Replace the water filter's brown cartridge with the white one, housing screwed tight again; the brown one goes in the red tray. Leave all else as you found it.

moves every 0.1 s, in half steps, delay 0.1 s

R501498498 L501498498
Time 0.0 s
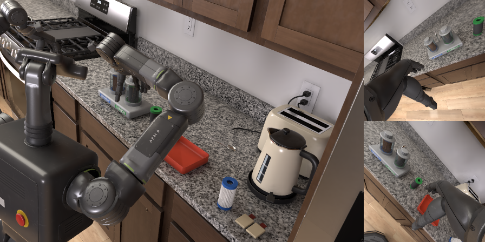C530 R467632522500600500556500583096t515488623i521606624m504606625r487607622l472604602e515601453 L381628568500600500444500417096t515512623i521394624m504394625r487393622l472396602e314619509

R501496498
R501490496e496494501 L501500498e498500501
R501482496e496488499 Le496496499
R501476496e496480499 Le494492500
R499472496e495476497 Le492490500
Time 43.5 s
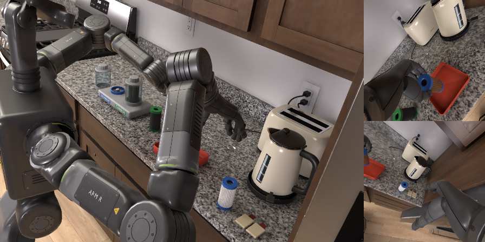C530 R529604419500600500585500552096t515488623i521606624m504606625r487607622l472604602e501604346 L516655519500600500406500467041t514482624i521426625m504426626r487433621l472431609e433591561

R496496501
hold
hold
hold
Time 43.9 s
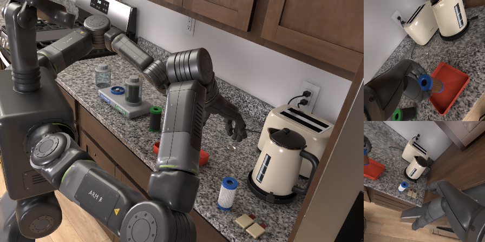C530 R530604419500600500586500552096t515488623i521606624m504606625r487607622l472604602e501604346 L516655519500600500406500467041t514482624i521426625m504426626r487433621l472431609e432592561

L509506487500504500500
L515512474500508500500
L512510478
L504500493500504500500
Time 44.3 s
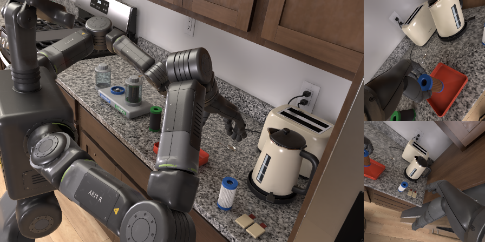C530 R529604419500600500586500552096t515488623i521606624m504606625r487607622l472604602e501604346 L518657517500600500405500469041t514482624i521426625m504426626r487433621l472431609e435593560

hold
hold
L496498501t502477495
hold
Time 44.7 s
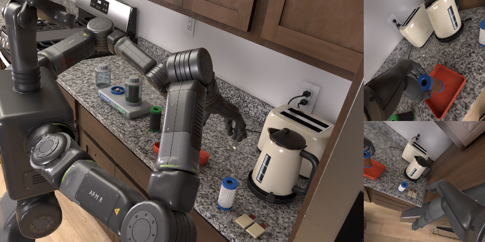C530 R530604419500600500586500552096t515488623i521606624m504606625r487607622l472604602e501604346 L519657516500600500404500471041t514482624i521426625m504426626r487433621l472431609e435593560

L498506501
L498520501
L498534501
L496542501e506514500
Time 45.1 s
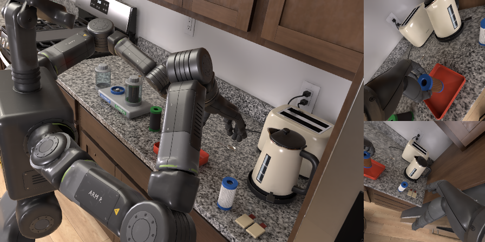C530 R530604419500600500586500552096t515488623i521606624m504606625r487607622l472604602e501604346 L519659516500600500404500471041t514482624i521426625m504426626r487433621l472431609e436594560

L496540501
L498530501
L498518501
hold
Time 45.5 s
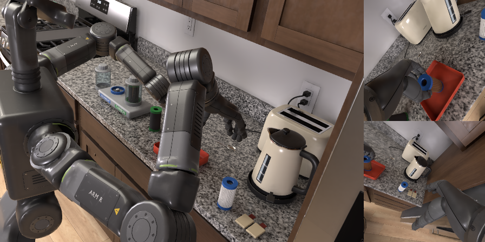C530 R530604419500600500586500552096t515488623i521606624m504606625r487607622l472604602e501604346 L519667515500600500404500471041t514483624i521426625m504426626r487433621l472431609e437598560

hold
Lt502483497i500509498m501508498
Lt500494500i500503500m500503500
Lt500501500i500499500m500499500r500499500l500499500
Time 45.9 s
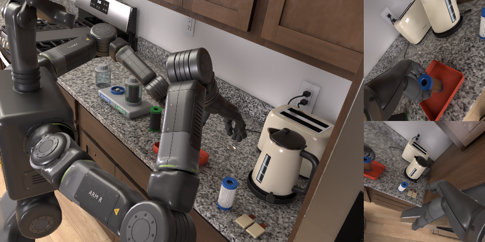C530 R529604419500600500586500552096t515488623i521606624m504606625r487607622l472604602e501604346 L519668515500600500404500471042t515483624i521426625m504426626r487433621l472431609e438598560

Li500499500r500498500l500498500
Lt500501500i500498500m500498500r500497500l500497500
L497496503t500502500i500498500m500498500r500497500l500497500
L496482501t500505500i500494500m500493500r500493500l500493500
L498464501t500509500i500489500m500489499r500486500l500483500
L498448501t500512500i500486500m500486499r501484501l500482499
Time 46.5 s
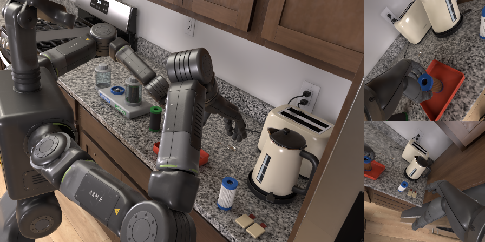C530 R530604419500600500586500552096t515488623i521606624m504606625r487607622l472604602e501604346 L519667516500600500404500471050t514486624i521422625m504422626r487428622l472427609e437598560

L498440501i500490500r500484500l501488499
L498446501m500495500
L498460501t501501500i500499500l500498499
L498478501l500498499e497486497
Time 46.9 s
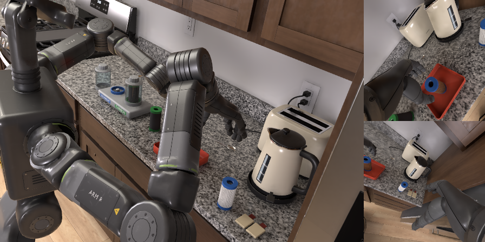C530 R529604419500600500586500552096t515488623i521606624m504606625r487607622l472604602e501604346 L519656516500600500404500471074t514498624i521409626m503408625r487410622l473409609e435593560

Le499490496
hold
hold
B500500499
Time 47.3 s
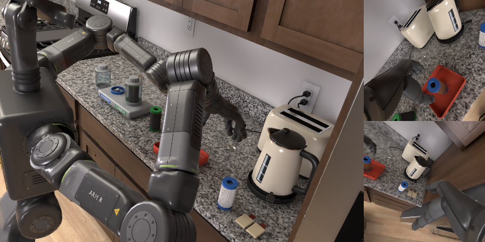C530 R530604419500600500586500552096t515488623i521606624m504606625r487607622l472604602e501605346 L519654516500600500404500471074t515498624i521408626m503408625r487408622l473410609e435591559

B500500491
B500500476
B500500459
B500500447
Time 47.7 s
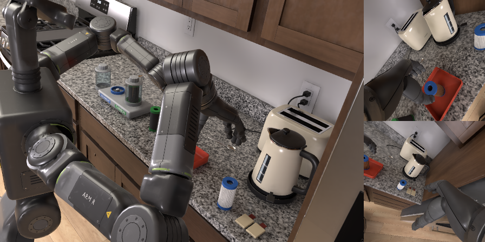C530 R528604414500600499588501548096t515488623i521606624m504606625r487607622l472604602e498604343 L522654511500600500403500475074t515498624i521408626m503408625r487408622l473410609e438591558

B500500437
B500500433
B500500433
B500500438
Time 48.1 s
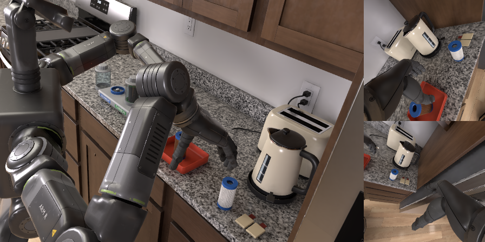C530 R519604392500600500595500530096t515488623i521606624m504606625r487607622l472604602e477605330 L531654488500600500400500494074t515498624i521408626m503408625r487408622l473410609e458591552

B500500449
B500500462
B500500479
hold
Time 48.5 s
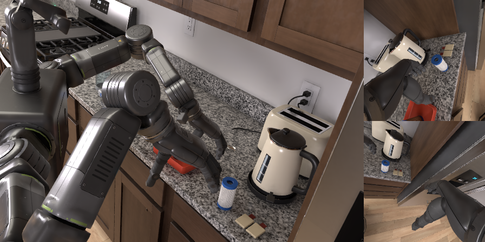C530 R510604378500600500599500516096t515488623i521606624m504606625r487607622l472604602e458604321 L536654471500600500400500508074t515498624i521408626m503408625r487408622l473410609e473591543

hold
hold
hold
hold
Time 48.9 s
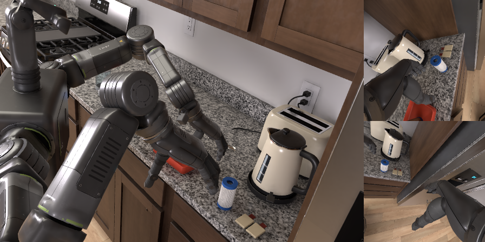C530 R510604378500600500599500516096t515488623i521606624m504606625r487607622l472604602e456604320 L536654471500600500400500509074t515498624i521408626m503408625r487408622l473410609e474591543

L505482496500502500500
L515468489500506500500
L536470472500508500500
L554480457500508500500
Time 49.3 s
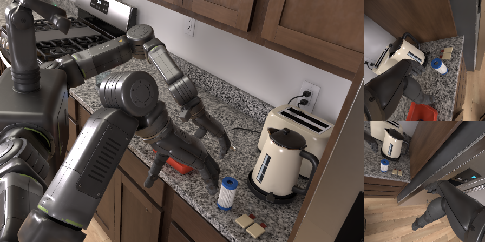C530 R510604378500600500599500516096t515488623i521606624m504606625r487607622l472604602e456604320 L538650469500600500401500511074t515498624i521408626m503408625r487408622l473410609e475590541

L567492446500508500500
L570504443499508498500
L556520456499508498500e528526439
L536534472499508498500e519524459
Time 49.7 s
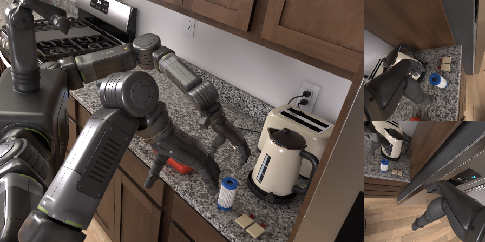C530 R510604377500600500599500516096t515488623i521606624m504606625r487607622l472604602e456604320 L552650457499600500402499517074t515498624i521408626m503408625r487408622l473410609e481594528

L516540491499508498500
L504538499499506498500
L499524502
L498508501
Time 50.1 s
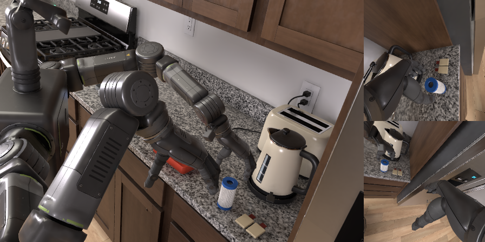C530 R510604378500600500599500516096t515488623i521606624m504606625r487607622l472604602e456604320 L556658455500600501402500522074t515498624i521408626m503408625r487408622l473410609e484599523

hold
hold
L497498503
hold
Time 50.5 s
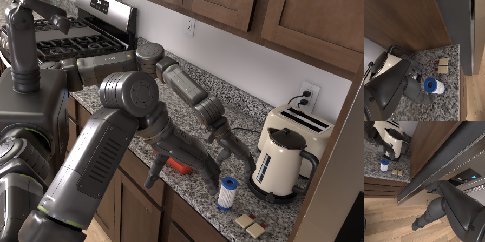C530 R510604377500600500599500516096t515488623i521606624m504606625r487607622l472604602e456604320 L556659454500600501402500522074t515498624i521408626m503408625r487408622l473410609e484600523

L497500505t500497500i500502500m501503500r500503500l499502500
L500518506t500491500i500508500m501508500r500508500l499507500
L502540508t500488500i500511500m500512500r500512500l499510500
L504550507t500488500i500511500m500512500r500512500
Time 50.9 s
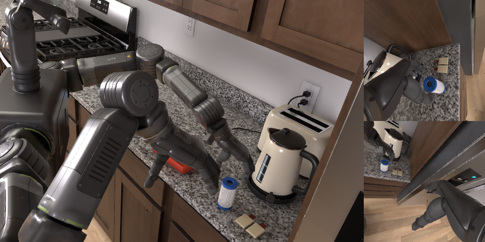C530 R510604378500600500599500516096t515488623i521606624m504606625r487607622l472604602e456604320 L556661455500600501402500522064t515492624i521413626m504413625r487413622l473416610e485600524

L501546504t500489500i500512500m500512500r500512500l500509499
L499526502t500490500i500512500m500512500r500512500l500511500
L496508501t500499500i500513500m500509500r500512500l500512500
Lt500496499i500501499m500500499r500503500l500501500
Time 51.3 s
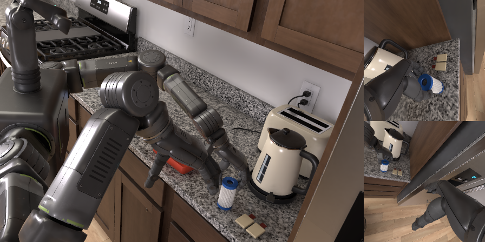C530 R510604377500600500599500516096t515488623i521606624m504606625r487607622l472604602e456604320 L557669456500600500402500522043t515484625i521426626m504426626r487429622l472429609e486606524

Lt501485497i499503498m500500498
Lt502474495i499505498m500501498
Li499510498m500505498
Li500514497m500510498r500501500l500501500
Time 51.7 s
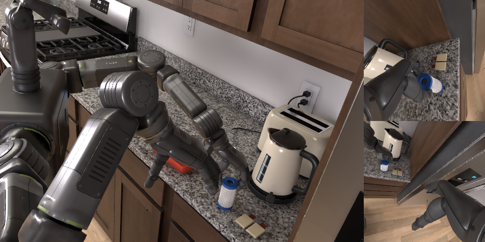C530 R510604377500600500599500516096t515488623i521606624m504606625r487607622l472604602e456604320 L557669456500600501402500522042t516480624i521424625m504423625r487430622l472428609e486606524

Li500516497l500502500
Lt501480495
Li499514498
hold
L499494502
L499480502e499486496
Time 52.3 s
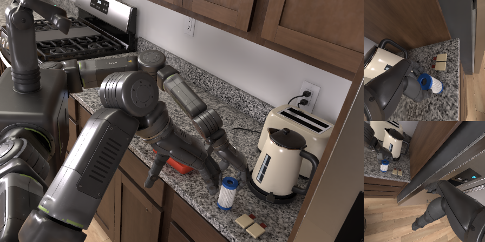C530 R510604377500600500599500516096t515488623i521606624m504606625r487607622l472604602e456604320 L557669456500600501402500522041t516481624i521425625m503425625r487431622l472430609e486606524

L497464503e494476502
L496442501e494468500
L496428501
L499420502
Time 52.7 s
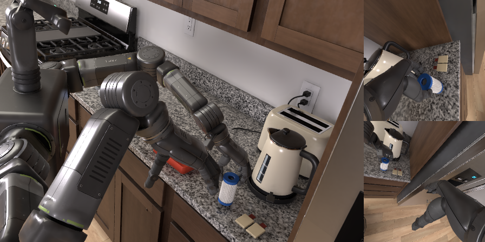C530 R510604377500600500599500516096t515488623i521606624m504606625r487607622l472604602e456604320 L557663456500600501402500522041t516481624i521425626m503425625r487431622l472430609e485602524

L499426502
L499438502
L498456501
L498478501t500479495m501509498
